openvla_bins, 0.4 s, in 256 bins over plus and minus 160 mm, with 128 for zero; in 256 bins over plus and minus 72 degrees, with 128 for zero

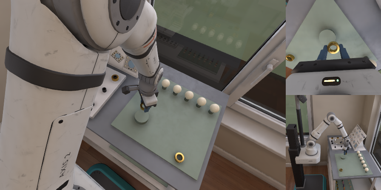R 9 49 677, -8 56 83, -32 -80 51, 39. Base. Camera 671, 8 -56 -82

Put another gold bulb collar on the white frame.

65 97 144 128 128 128 2 128 128 128
